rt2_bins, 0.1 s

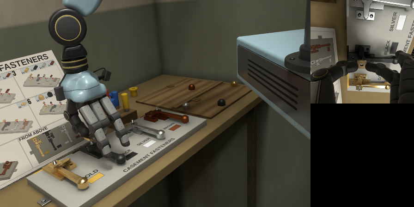R 329 568 68, -1 -1 -100, -68 -73 1, 16, tips 0 -22 158, 30 95 176, 0 17 161, -30 95 176. Base. Camera -372 403 401, 94 -1 -35, -6 -99 -11

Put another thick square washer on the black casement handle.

0 128 128 128 128 128 128 252 128 128 128 128 128 128 128 128 128 128 128 128 128 128 128
